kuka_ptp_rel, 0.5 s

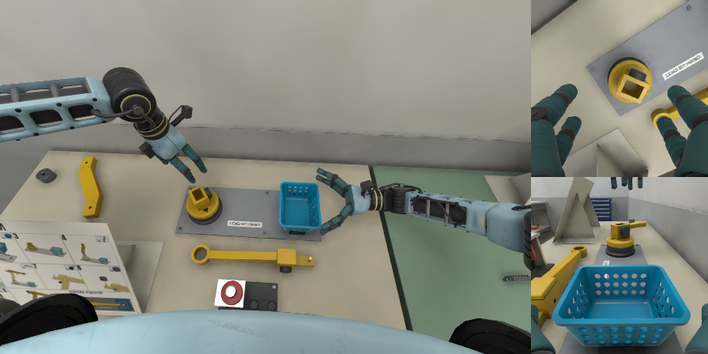R joints 57 49 -109 70 9 66 129, 422 -132 115, 0 99 -11, 100 0 0, 112, tips 18 -86 119, 19 88 118, -19 87 118, -19 -87 118. L joints 105 61 -115 115 -91 70 -69, 449 233 228, 9 -6 -99, -53 -85 0, 86, tips 19 54 133, 19 -48 135, -19 -49 135, -19 48 135. Torso joints 850. Base. Head 3 57. Camera 123 3 687, 54 3 -84, 5 -100 0

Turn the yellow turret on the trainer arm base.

R: PTP_REL {A1 0.46, A2 0.76, A3 -0.01, A4 1.24, A5 -0.19, A6 -0.46, A7 0.25}
L: PTP_REL {A1 -5.71, A2 -6.37, A3 -4.62, A4 -3.25, A5 -3.61, A6 -4.44, A7 -1.44}
L: GRIP(107.9)
L: SET_thumb({thumb_x 0.0, thumb_y 5.9, thumb_z -1.3})
L: SET_index({index_x 0.0, index_y -9.8, index_z -1.7})
L: SET_middle({middle_x 0.0, middle_y -9.4, middle_z -1.8})
L: SET_ring({ring_x 0.0, ring_y 9.5, ring_z -1.8})
